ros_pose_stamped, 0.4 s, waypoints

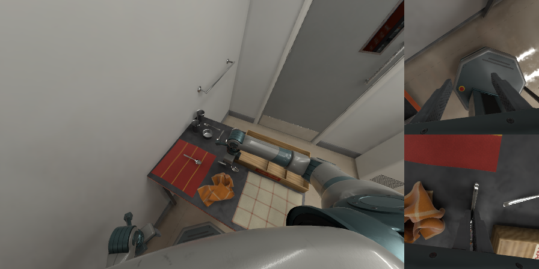R 472 -254 827, 0 0 -100, 74 -67 0, 5. L 195 221 776, -1 -3 -100, 44 -90 2, 83. Base. Head -12 50. Camera 128 -17 1590, 62 -13 -77, -21 -98 0
right_pose: {position: {x: 0.4724, y: -0.2544, z: 0.8269}, orientation: {x: -0.915, y: -0.404, z: 0.001, w: 0.000}}
right_gripper: {position: 0.0054}
left_pose: {position: {x: 0.1952, y: 0.2214, z: 0.7756}, orientation: {x: 0.974, y: 0.226, z: -0.007, w: 0.011}}
left_gripper: {position: 0.0826}
base: {forward: 0.0000, left: 0.0000, turn_left: 0.000}
head: {pan: -0.209, tilt: 0.877}

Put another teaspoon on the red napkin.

right_pose: {position: {x: 0.4884, y: -0.2271, z: 0.8669}, orientation: {x: -0.915, y: -0.404, z: 0.001, w: -0.001}}
right_gripper: {position: 0.0000}
left_pose: {position: {x: 0.1953, y: 0.2219, z: 0.7755}, orientation: {x: 0.974, y: 0.226, z: -0.006, w: 0.012}}
base: {forward: 0.0003, left: 0.0001, turn_left: 0.000}
